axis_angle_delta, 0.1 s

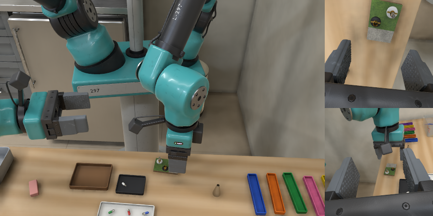R 554 -141 189, 0 100 -1, 100 0 1, 64. L 574 64 54, 0 0 -100, -96 28 0, 74. Camera 1043 -42 596, -76 10 -64, 13 99 1

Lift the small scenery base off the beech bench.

right position: 0.0 0.0 0.0
left position: 0.1 0.1 -2.7; rotation: 0.32 -0.80 0.51 0.1; gripper: 5.6
